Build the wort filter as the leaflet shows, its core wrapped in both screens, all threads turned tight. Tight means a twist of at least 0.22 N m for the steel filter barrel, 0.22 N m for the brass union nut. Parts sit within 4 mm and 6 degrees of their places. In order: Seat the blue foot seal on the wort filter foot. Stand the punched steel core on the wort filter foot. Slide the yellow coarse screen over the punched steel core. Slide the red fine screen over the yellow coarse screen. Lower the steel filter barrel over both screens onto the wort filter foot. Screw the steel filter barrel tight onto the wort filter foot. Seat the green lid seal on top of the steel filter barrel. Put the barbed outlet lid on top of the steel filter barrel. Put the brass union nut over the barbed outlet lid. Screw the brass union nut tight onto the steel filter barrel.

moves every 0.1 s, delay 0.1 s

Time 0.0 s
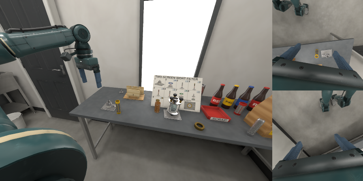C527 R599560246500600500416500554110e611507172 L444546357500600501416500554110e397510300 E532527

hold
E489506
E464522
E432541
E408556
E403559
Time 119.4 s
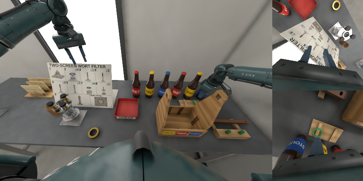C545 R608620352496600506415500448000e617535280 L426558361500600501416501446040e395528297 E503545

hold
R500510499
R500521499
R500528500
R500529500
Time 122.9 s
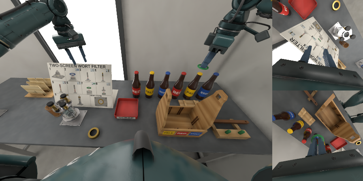C545 R568555338495600504451501413006e613506273 L426558361500600501416501446040e395528297 E503545

R448504482500484501500e486493511
R448505482500484501500
R448506482499483500500
R449508483499483500500
R449510483500483501500
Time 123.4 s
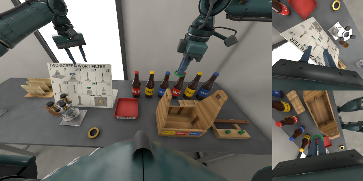C545 R542557329494600502478500403006e605503279 L426558361500600501416501446040e395528297 E503545

R449512482500483501500
R450513482500484500500
R450514483500484500500
R450516484500483501500
R451518484500483501500
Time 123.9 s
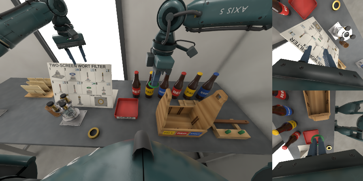C545 R515565319494600500509500400006e590501290 L426558361500600501416501446040e395528297 E503545

R451518483500484500500
R451519483500484500500
R452519483500483501500
R452519484500483501500
R452519484500484500500
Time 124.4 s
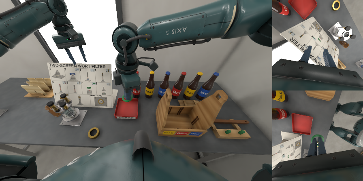C545 R488575310494600497540500409006e567505300 L426558361500600501416501446040e395528297 E503545

R454518484500485500500
R463515487500487501500
R474511491501491501500
R487505496501496500500
R496501499500499500500
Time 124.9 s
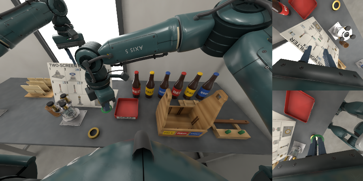C545 R468583303495600497560500420006e545511302 L426558361500600501416501446040e395528297 E503545

hold
R501500500
hold
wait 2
R501500500
hold
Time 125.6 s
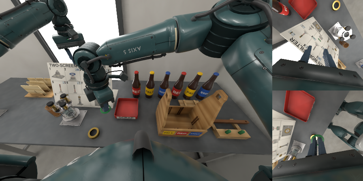C545 R468583303495600496560500420006e544511302 L426558361500600501416501446040e395528297 E503545

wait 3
B500501500
B500503499
B499505499
B499507499
R500500500 B499508499
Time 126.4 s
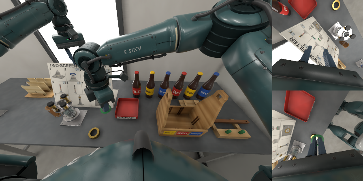C545 R468583303495600496560500420006e545511302 L426558361500600501416501446040e395528297 E503545

B499509498
B499510498
B499512498
B498514498
B498516497
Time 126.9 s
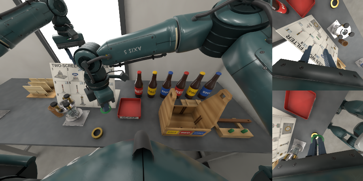C545 R468583303495600496560500420007e545511302 L426558361500600501416501446040e394528297 E503545

B498517497
B498518496
B498519496
B498521496
B498522496
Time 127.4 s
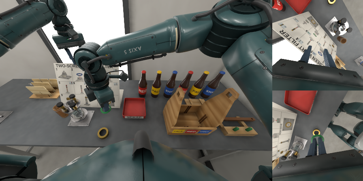C545 R468583303495600496560500420007e545511302 L426558361500600501416501446040e395528297 E503545

B497523496
B497525496
B497526495
B497527495
B497528495
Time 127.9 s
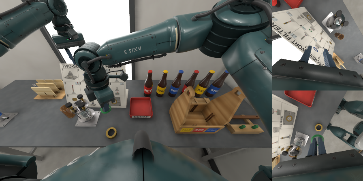C545 R468583303495600496560500420007e545511302 L426558361500600501416501446040e395528297 E503545

B497530495
B497531494
B496532494
B496532494
B496533494
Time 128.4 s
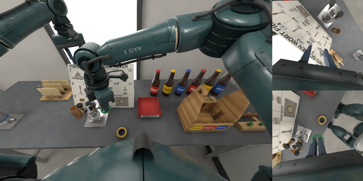C545 R468583303495600496560500420007e543511302 L426558361500600501416501446040e393528297 E503545

B497534494
B496535494
B496536493
B496537493
B496538493
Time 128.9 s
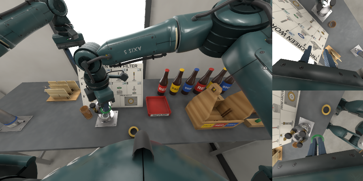C545 R468583303495600496560500420007e543511302 L426558361500600501416501446040e393528297 E503545

B496538493
B496538493
B496539493
B496540493
B496540493
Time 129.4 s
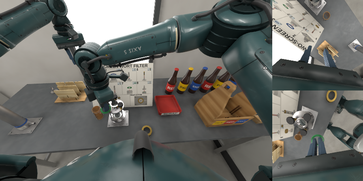C545 R468583303495600496560500420007e543511302 L426558361500600501416501446040e392528297 E503545

B495540492
B495540492
B496541493
B496541493
B495541492
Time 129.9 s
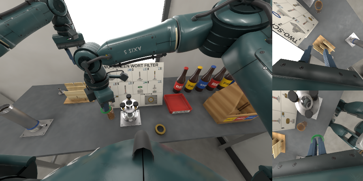C545 R468583303495600496560500420007e545511302 L426558361500600501416501446040e394528297 E503545

B495541492
B496541493
B496540493
B496540492
B495540492
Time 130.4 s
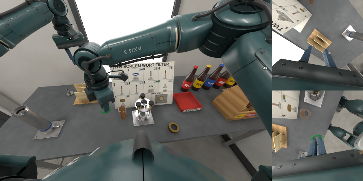C545 R469583303495600496560500420007e545511302 L426558361500600501416501446040e395528297 E503545

B495540493
B496540493
B496540493
B496539493
B496538493
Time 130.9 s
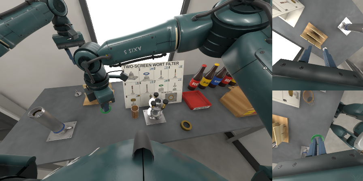C545 R468583303495600496560500420007e545511302 L426558361500600501416501446040e395528297 E503545

B496538493
B496537493
B496536493
B496536493
B496535494
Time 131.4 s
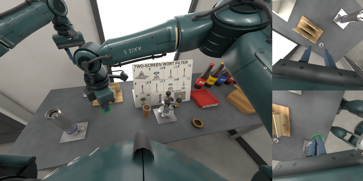C545 R469583303495600496560500420007e545511302 L426558361500600501416501446040e395528297 E503545

B496534494
B496533494
B496533494
B497532494
B497530494
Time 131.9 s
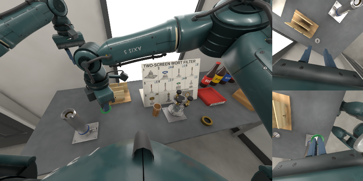C545 R468583303495600496560500420007e545511302 L426558361500600501416501446040e395528297 E503545

B497529495
B497528495
B497527495
B497526495
B497524496
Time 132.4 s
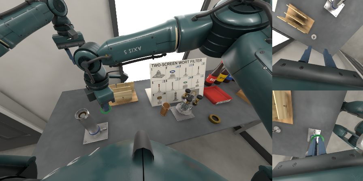C545 R469583303495600496560500420007e544511302 L426558361500600501416501446040e393528297 E503545

B497523496
B498522496
B498521496
B498519496
B498518497
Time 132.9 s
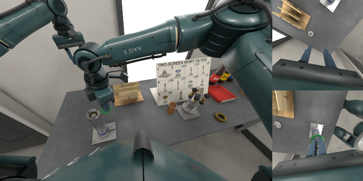C545 R469583303495600496560500420007e544511302 L426558361500600501416501446040e394528297 E503545

B498516497
B498515497
B498513498
B499512498
B499510498
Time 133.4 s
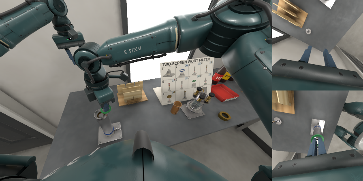C545 R469583303495600496560500420007e545511302 L426558361500600501416501446040e395528297 E503545

B499509498
B499508499
B499506499
B500504499
B500502499
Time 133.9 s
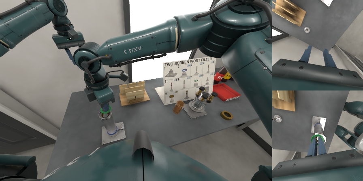C545 R469583303495600496560500420007e545511302 L426558361500600501416501446040e395528297 E503545

hold
hold
R498502495
R497505491
R497506492
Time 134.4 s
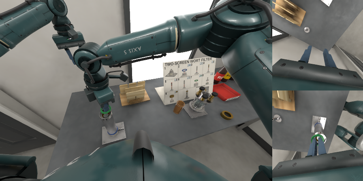C545 R468583302495600496560500420007e544511302 L426558361500600501416501446040e395528297 E503545

R498506496
R500507499
R500508500
R500508500
R500507500 L501502500
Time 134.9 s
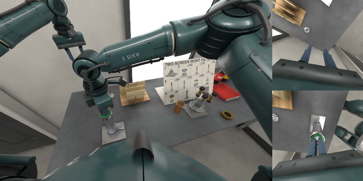C545 R467587300495600496560500420007e543512302 L426558361500600501416501446040e395528297 E503545

R500505500 L504509502500502500500
R500502500500500500495 L509519504500505500500
L514531506500509500500
L518539508500511500500
L519543509500511500500
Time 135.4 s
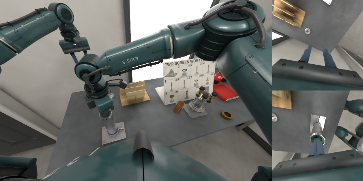C545 R467589300495600496561500420000e543513303 L431568363500600501411501454040e397533299 E503545

R500498501 L520544510500512500500
R501488500501500499500 L520545510500512500500e513517509
R504477500502500497500 L520545509500512500500e513515508
R516471498502499496500 L520544509501513500500
R530471496503498496540 L520544509501513500500
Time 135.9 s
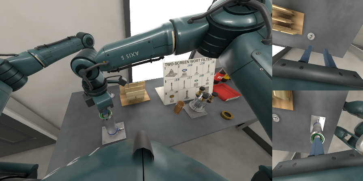C545 R469583300498600498561500420000e545508301 L442593368500600500403500476040e404543305 E503545

R542484494502492498540 L519544508500511500500
R549500493500486499540 L515541507500508500500
R551509493500484499540 L509534505500504500500
R551512493500484499540 L504525502
R551512494499483500540 L501513500
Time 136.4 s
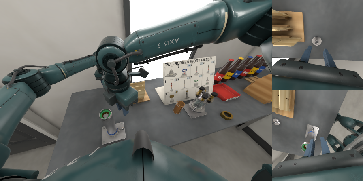C545 R491578297500600501574500432025e563505300 L449613372500600500400500491040e411551307 E503545

R552511495499483500540
R552511496500484499538
R552512497500484499500
R551512498500483499500
R552511499500483499500
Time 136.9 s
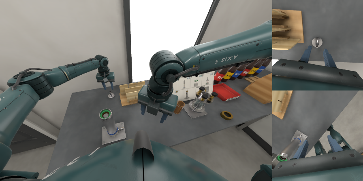C545 R522585294500600500592500461075e598513292 L450616372500600500400500490040e412553308 E503545

R552511501500483499500
R551512502500484500500
R552512504499484500500e542517457
R552511505500483499500e537518455
R551511506500483499500e532521455
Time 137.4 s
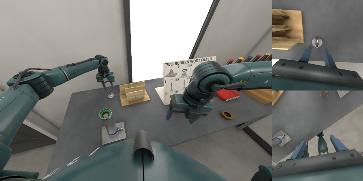C545 R547591295499600500599501489081e618521275 L450616372500600500400500490040e412553308 E503545

R551511507500483499500e527522455
R551511509500483499500e521519457
R551512510500483500500e515517460
R551511511500483500500
R550511512500483499500
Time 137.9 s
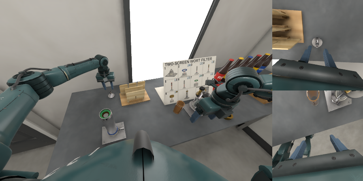C545 R574597299499600500598501521081e632532251 L450616372500600500400500490040e412553308 E503545

R550512513500483499500
R549511515500483500500
R549511516500483500500
R549511517501483499500
R548511518501484499500
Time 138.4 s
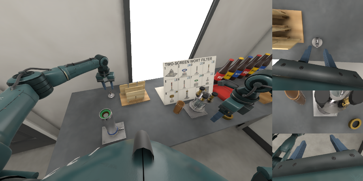C545 R602603307499600499586501550081e634538240 L450616372500600500400500490040e412553308 E503545

R547510520501484500500
R547511521500483500500
R547511522500483499500e496494517
R546511522501483499500
R545513522501484499500
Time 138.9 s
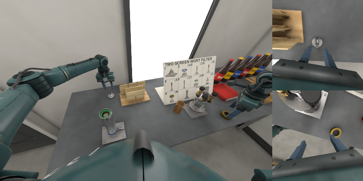C545 R628610317499600499567501574081e634537245 L450616372500600500400500490040e412553308 E503545

R538523519500489500500
R530532516500495500500
R518532510501498499500
R507526504
R500514501
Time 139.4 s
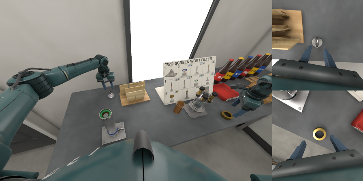C545 R647623326500600500554500584081e630540258 L450616372500600500400500490040e412553307 E503545

R499505501500500500500
hold
hold
hold
hold
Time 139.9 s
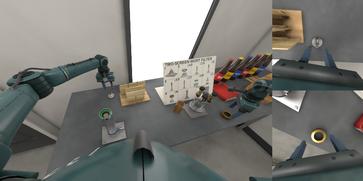C545 R647626327500600500554500584081e629541260 L450616372500600500400500490040e412553308 E503545

hold
R499499500
hold
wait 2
L501511501e503500501
L501523502501501500490e505507501
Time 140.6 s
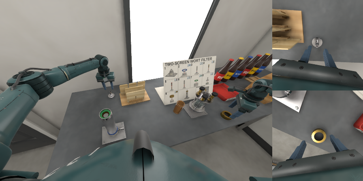C545 R647626327500600500554500584081e629541260 L450618372500600500400500490040e413553308 E503545

L501530502
L501531501500500500500
L500524500
L499516500500500500480
L500507500
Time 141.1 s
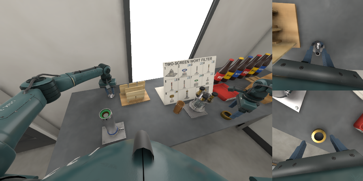C545 R647626326500600500554500584081e629541260 L450631373500600501400500491026e416559308 E503545

hold
hold
L500498500
L500488500500500500493
L501474498500500500504
L502461492
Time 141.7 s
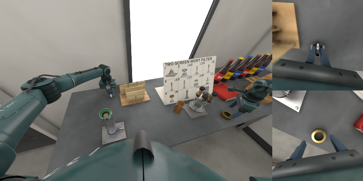C545 R647626326500600500554500584081e629541260 L450630373500600501400500491017e416559308 E503545

L503453484e478476495
L506455473e475477492
R500500500 L508460464e475483489
L509464459e475484487
L510467457
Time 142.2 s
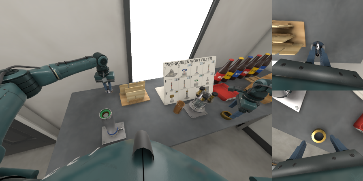C545 R647626327500600500554500584081e629541260 L453608362500600502400500491017e404549304 E503545

L511468456
L510467456
L510467455
L511468456
L511468456
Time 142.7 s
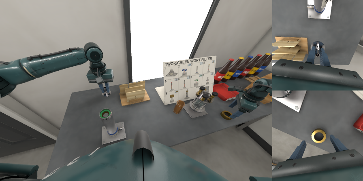C545 R647626327500600500554500584081e629541260 L458589338500600502400500491017e394541298 E503545

L511468456e494483495
L510468456
L511469456
L511479455
L510491458
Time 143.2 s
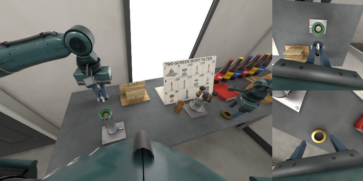C545 R647626327500600500554500584081e629541260 L464572314500600502400500491017e392533296 E503545

L507507472
L504518488
L502515497
hold
hold
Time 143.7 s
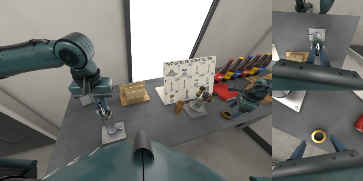C545 R647626326500600500554500584081e629541260 L466575301499600501400499491017e393533297 E503545

L500500500
R500502500e500496502 L500501500
R502509501 L501506501
R503517502500500500491 L501511501500500499500
R503523500 L501513501
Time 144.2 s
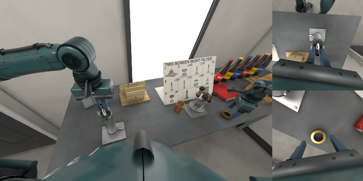C545 R647629327500600500554500584081e629541261 L467578302500600501400500491017e393534297 E503545

R501524500 L500511500
R500519500
R500512500500500500476 L500502500500500500515
R500505501 L500501500
hold
